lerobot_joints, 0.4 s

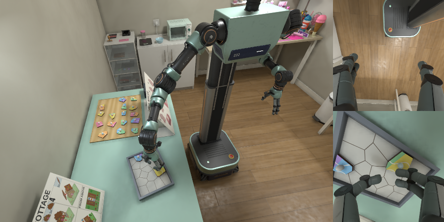R joints 8 48 57 49 -73 -69, 404 -624 58, 4 -2 -100, 72 70 2, 26, tips 0 -22 130, 12 21 130, -12 20 130. L joints -47 7 135 6 -88 1, 173 243 85, -1 -3 -100, -100 7 0, 126, tips 0 75 145, 12 -74 147, -12 -74 147. Torso joints 869. Base. Camera 901 -615 930, -71 13 -69, 22 97 -5
{"right_j1.pos": 7.7, "right_j2.pos": 47.8, "right_j3.pos": 57.4, "right_j4.pos": 49.2, "right_j5.pos": -73.3, "right_j6.pos": -68.6, "right_grip.pos": 20, "right_thumb_x.pos": 0.0, "right_thumb_y.pos": -22.0, "right_thumb_z.pos": 129.6, "right_index_x.pos": 11.5, "right_index_y.pos": 21.0, "right_index_z.pos": 130.5, "right_middle_x.pos": -11.5, "right_middle_y.pos": 20.5, "right_middle_z.pos": 130.2, "left_j1.pos": -46.5, "left_j2.pos": 6.6, "left_j3.pos": 135.1, "left_j4.pos": 6.5, "left_j5.pos": -88.5, "left_j6.pos": 0.8, "left_grip.pos": 100, "left_thumb_x.pos": 0.0, "left_thumb_y.pos": 75.1, "left_thumb_z.pos": 145.4, "left_index_x.pos": 11.5, "left_index_y.pos": -74.1, "left_index_z.pos": 146.5, "left_middle_x.pos": -11.5, "left_middle_y.pos": -74.1, "left_middle_z.pos": 146.5, "t1.pos": 869.4, "forward.pos": 0.0, "left.pos": 0.0, "turn_left.pos": 0.0}

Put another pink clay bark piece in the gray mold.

{"right_j1.pos": -13.4, "right_j2.pos": 61.5, "right_j3.pos": 61.7, "right_j4.pos": 68.6, "right_j5.pos": -55.1, "right_j6.pos": -51.4, "right_grip.pos": 20, "right_thumb_x.pos": 0.0, "right_thumb_y.pos": -22.3, "right_thumb_z.pos": 129.6, "right_index_x.pos": 11.5, "right_index_y.pos": 20.9, "right_index_z.pos": 130.6, "right_middle_x.pos": -11.5, "right_middle_y.pos": 20.6, "right_middle_z.pos": 130.2, "left_j1.pos": -46.5, "left_j2.pos": 6.6, "left_j3.pos": 135.1, "left_j4.pos": 6.5, "left_j5.pos": -88.4, "left_j6.pos": 0.8, "left_grip.pos": 100, "left_thumb_x.pos": 0.0, "left_thumb_y.pos": 75.2, "left_thumb_z.pos": 145.4, "left_index_x.pos": 11.5, "left_index_y.pos": -74.1, "left_index_z.pos": 146.5, "left_middle_x.pos": -11.5, "left_middle_y.pos": -74.1, "left_middle_z.pos": 146.5, "t1.pos": 869.4, "forward.pos": -0.1, "left.pos": -0.1, "turn_left.pos": 0.0}
